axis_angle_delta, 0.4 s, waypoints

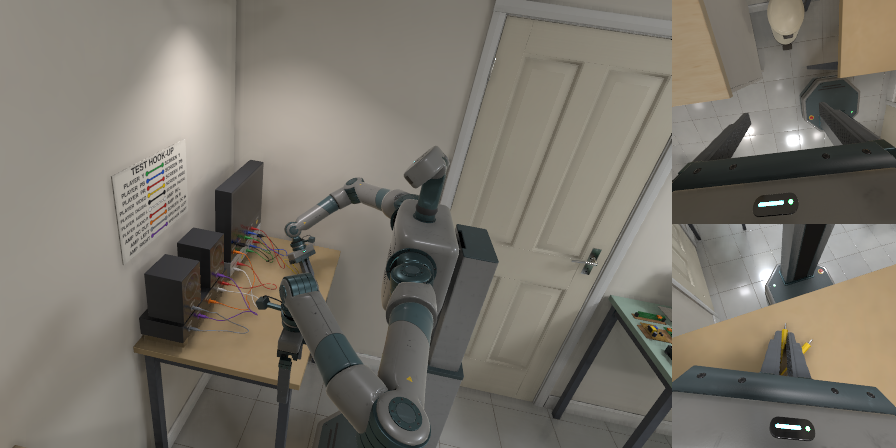R 417 -374 818, -49 27 -83, 49 87 -1, 11. L 332 421 1116, 0 0 -100, 0 -100 0, 128. Base. Camera 209 1126 1918, 8 -88 -46, -98 -16 13

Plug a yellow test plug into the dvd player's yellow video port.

right position: 0.0 0.0 0.9; rotation: 0.01 -0.44 0.90 0.6; gripper: 0.0
left position: 0.0 0.0 0.0
base: 0.0 0.0 0.0
